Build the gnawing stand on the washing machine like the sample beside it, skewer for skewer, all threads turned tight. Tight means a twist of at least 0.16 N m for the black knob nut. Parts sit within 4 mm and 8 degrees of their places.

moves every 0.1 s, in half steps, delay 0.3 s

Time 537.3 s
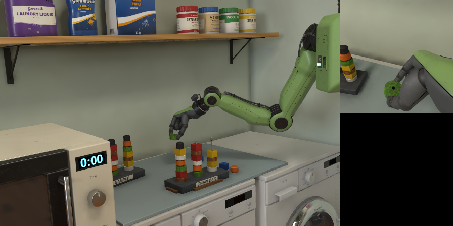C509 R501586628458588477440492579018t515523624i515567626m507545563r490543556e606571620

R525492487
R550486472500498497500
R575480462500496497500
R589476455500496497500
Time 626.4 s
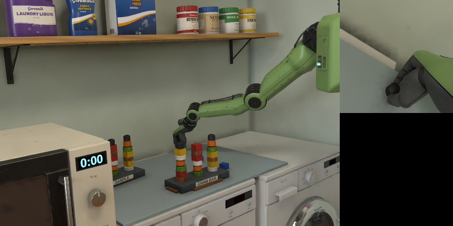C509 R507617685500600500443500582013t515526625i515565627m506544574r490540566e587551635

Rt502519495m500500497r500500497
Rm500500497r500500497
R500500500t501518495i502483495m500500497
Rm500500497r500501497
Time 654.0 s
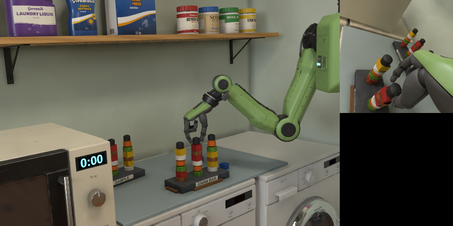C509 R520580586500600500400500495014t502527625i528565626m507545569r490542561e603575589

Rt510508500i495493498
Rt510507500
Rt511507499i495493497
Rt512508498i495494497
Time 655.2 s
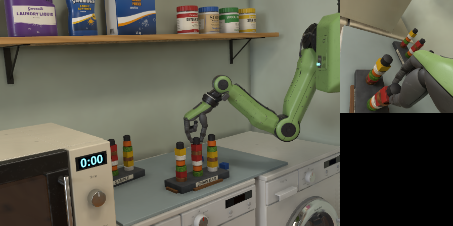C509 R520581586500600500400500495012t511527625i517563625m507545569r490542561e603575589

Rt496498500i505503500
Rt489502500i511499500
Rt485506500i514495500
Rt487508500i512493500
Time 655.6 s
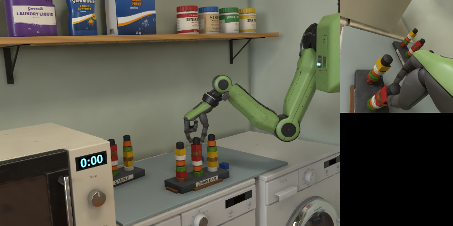C509 R520580586500600500400500495017t515524624i515567625m507545569r490542561e603575589

Rt495509500i504492499
Rt504511499i497490498
Rt509512499i493488497
Rt511508500i495492498
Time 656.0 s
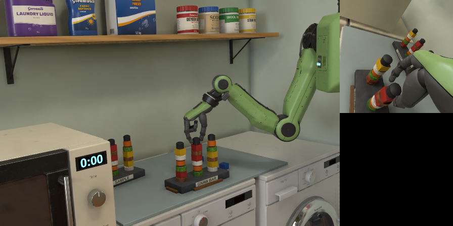C509 R520580586500600500400500495012t500528624i530564626m507545569r490542561e603575589

Ri495493498
Rt511507499
Rt511508498i494493497
Rt512508498i494493497
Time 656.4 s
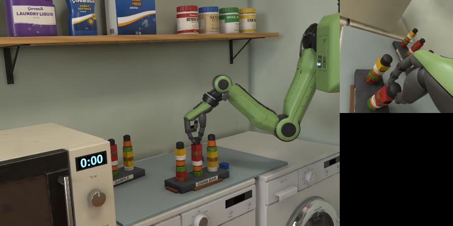C509 R520580586500600500400500495003t501533625i528558625m507545569r490542561e603575589

Rt512509497i493493496
Rt512510497i494492497
Rt511511497i495492497
Rt510512497i497491497
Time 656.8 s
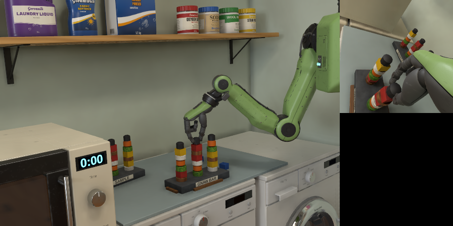C509 R520580586500600500400500495007t504530625i525560625m507545569r490542561e603575589

Rt504501500i497502500
Rt503498500i499504500
Rt502496499i500505500
Rt498497499i503504500
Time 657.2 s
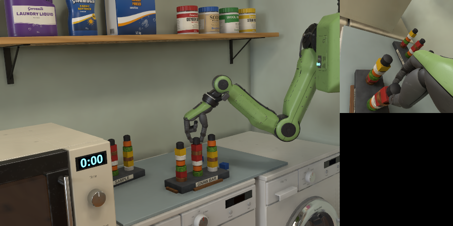C509 R520581586500600500400500495012t512527625i516563625m507545569r490542561e603575589

Rt491500500i508501500
Rt486504500i513496500
Rt485508500i513493500
Rt492509500i508492500
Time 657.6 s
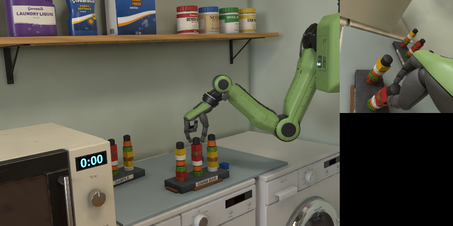C509 R520580586500600500400500495017t515524624i516567625m507545569r490542561e603575589

Rt501510500i500491499
Rt508512499i494489497
Rt510512499i493489497
Rt510508500i495493498
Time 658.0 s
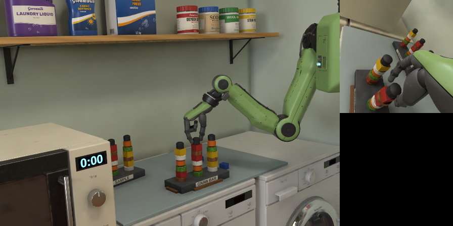C509 R520580586500600500400500495009t498530625i531562626m507545569r490542561e603575589

Rt510507499
Rt511507499i495493497
Rt512508498i494493497
Rt513508497i494493496
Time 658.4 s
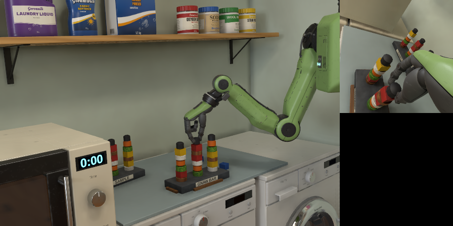C509 R520580586500600500400500495004t500533625i528558625m507545569r490542561e603575589

Rt513510497i494493496
Rt512511497i494492497
Rt511512497
hold
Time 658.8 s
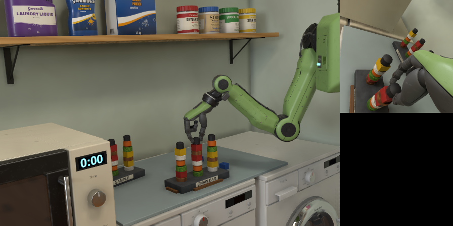C509 R520580586500600500400500495009t505529625i523561626m507545569r490542561e603575589

Rt504499500i498502500
Rt503496500i499505500
Rt500496500i500505500
R500500500t494499500i506502500
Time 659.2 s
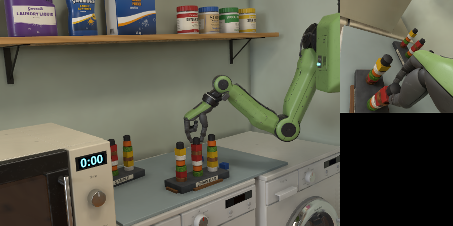C509 R520581586500600500400500495012t513527625i516564625m507545569r490542561e603575589

Rt488503500i512498500
Rt485507500i514494500
Rt489508499i510492499
Rt497509499i503491499
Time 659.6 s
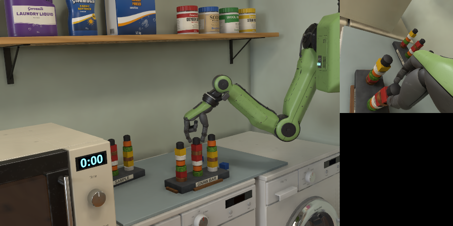C509 R520580586500600500400500495019t513523625i517568626m507545569r490542561e603575589

Rt505511499i496490498
Rt509512499i493489497
Rt511508500i495492498
Ri495493498
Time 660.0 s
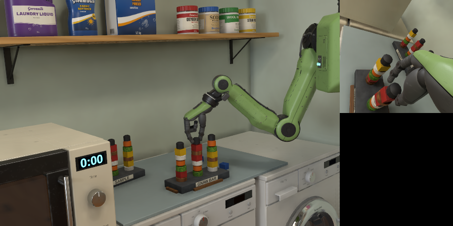C509 R520580586500600500400500495007t498531624i531560625m507545569r490542561e603575589

Rt511507499
Rt511507498i494493497
Rt512508498i494493497
Rt513509497i494493496
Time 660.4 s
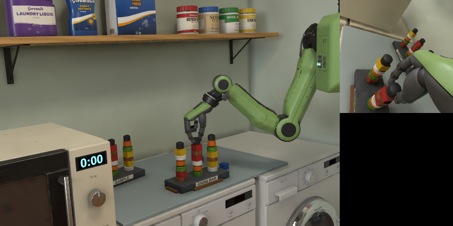C509 R520580586500600500400500495004t501532625i528558625m507545569r490542561e603575589

Rt512510497i494492496
Rt512512497i495491497
hold
Rt504500500i497501500
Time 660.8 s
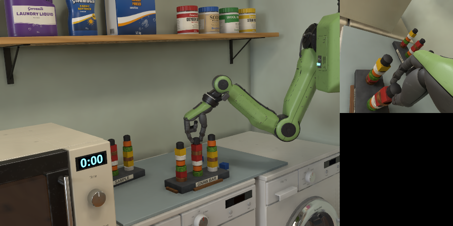C509 R520581586500600500400500495010t506528625i522561626m507545569r490542561e603575589

Rt503497500i499504500
Rt502496500i500505500
Rt497498500i504503500
Rt490501500i509500500
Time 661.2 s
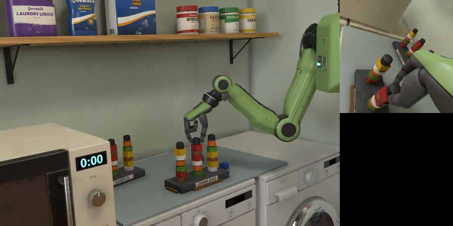C509 R520581586500600500400500495013t513527625i516564626m507545569r490542561e603575589

Rt485505500i513495500
Rt486508500i513493500
Rt494509499i507492499
Rt503511499i499490498
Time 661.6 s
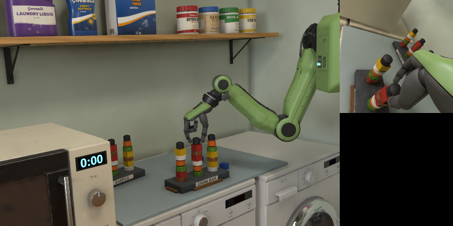C509 R520580586500600500400500495019t513523625i518568626m507545569r490542561e603575589

Rt509512499i494488497
Rt511508500i494491498
hold
Rt510507499i494493497
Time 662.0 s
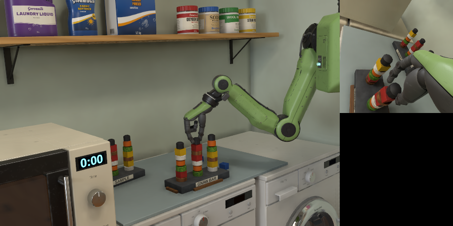C509 R520581586500600500400500495005t499532625i531559625m507545569r490542561e603575589

Rt511507499i494493497
Rt512508498i493493497
Rt513509498i494493497
Rt513510497i494492497
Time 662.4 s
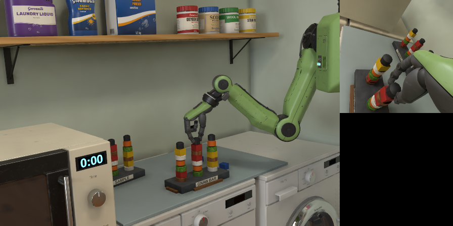C509 R520580586500600500400500495005t502532625i528558626m507545569r490542561e603575589

Rt512511497i495491497
Rt511512497i496490497
Rt505501499i496501499
Rt504499499i498503499
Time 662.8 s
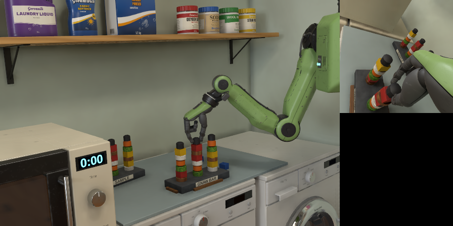C509 R520581586500600500400500495011t507528625i521562626m507545569r490542561e603575589

Rt502497499i499505499
Rt500497500i502504500
Rt493499500i507501500
Rt487503500i513497500
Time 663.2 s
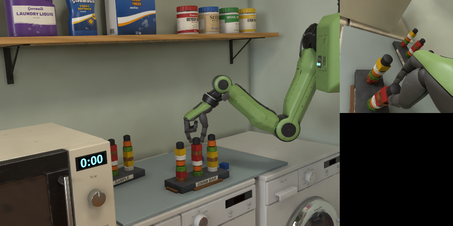C509 R520581586500600500400500495015t513526625i515565625m507545569r490542561e603575589

Rt485508500i514493500
Rt490509500i509492500
Rt499510500i501491499
Rt507511499i495489498
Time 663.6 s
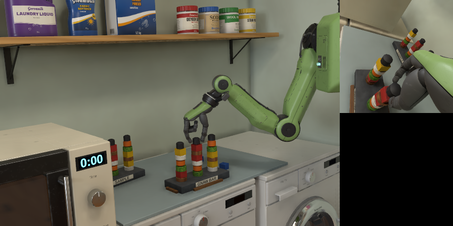C509 R520581586500600500400500495018t510523624i520568625m507545569r490542561e603575589

Rt510512499i494489497
Rt510508500i495492498
Rt510507499
Rt511507499i494493497
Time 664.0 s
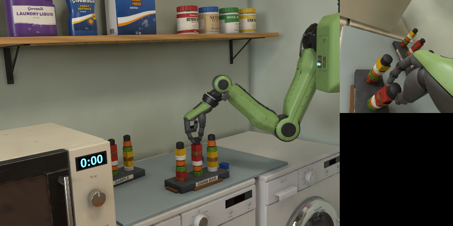C509 R520581586500600500400500495004t500533625i529558625m507545569r490542561e603575589

Rt512507498i494493497
Rt512508498i493493497
Rt513509497i494493496
Rt513511497i494492496
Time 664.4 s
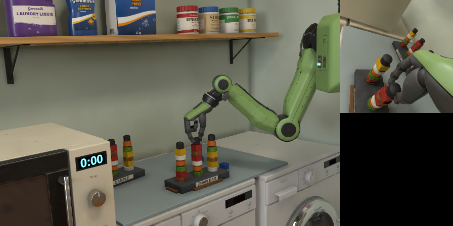C509 R520580586500600500400500495005t501532625i528558625m507545569r490542561e603575589

Rt512512497i495491497
hold
Rt504500499i497502500
Rt503497500i499504500
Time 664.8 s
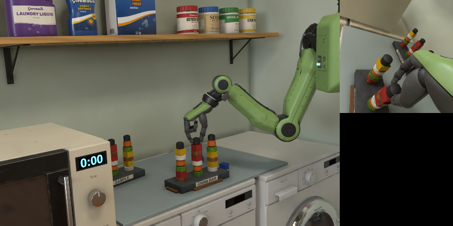C509 R520581586500600500400500495011t507528625i521562625m507545569r490542561e603575589

Rt501496500i500504500
Rt496498500i505503500
Rt489502500i511499500
Rt485506500i514495500
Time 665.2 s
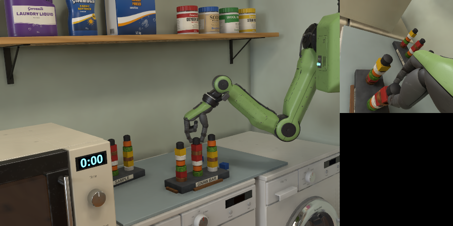C509 R520581586500600500400500495015t514525625i515566625m507545569r490542561e603575589

Rt487508500i512493500
Rt495509499i504492499
Rt504511499i497490498
Rt509512499i493488497
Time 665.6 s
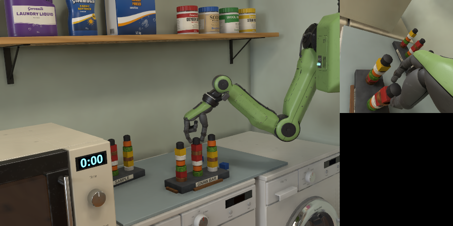C509 R520580586500600500400500495016t505525625i526566626m507545569r490542561e603575589

Rt511508500i495491498
Ri495492498
Rt511507499i495493497
Rt511507499i494493497
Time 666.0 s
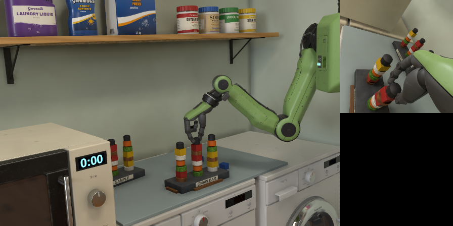C509 R520581586500600500400500495004t500533625i529558625m507545569r490542561e603575589

Rt512508498i494493497
Rt513509497i494492496
Rt513510497i494492496
Rt512511497i495491497
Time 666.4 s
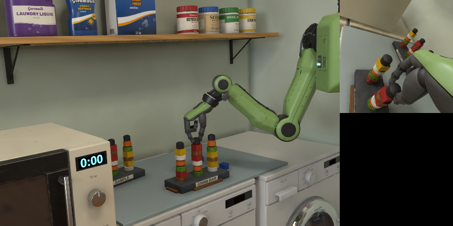C509 R520580586500600500400500495007t503531625i526560626m507545569r490542561e603575589

Rt511512497
Rt505501500i497501500
Rt503498500i498503500
Rt502496500i499505500
